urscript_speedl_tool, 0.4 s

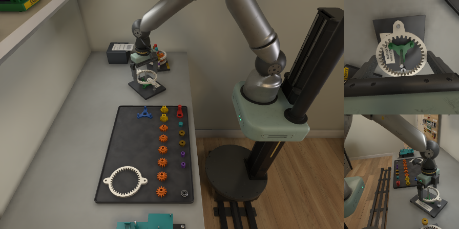R -123 587 853, 0 100 0, -77 0 -64, 106. Base. Camera 662, 0 71 71, 100 -1 0

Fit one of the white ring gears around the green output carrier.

speedl(in_tool([-0.002, 0.002, 0.004, 0.00, 0.00, 0.00]), a=5)
rq_move(36)
set_base([0.000, 0.000, 0.000])
